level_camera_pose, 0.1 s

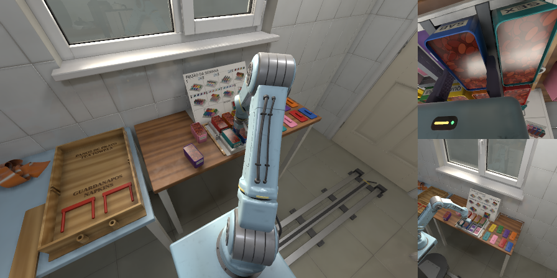R 157 603 618, -1 100 0, -89 -1 -45, 53. Base. Camera 661, 0 72 69, 100 0 0
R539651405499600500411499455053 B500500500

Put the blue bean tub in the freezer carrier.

R539651405499600500411499455063
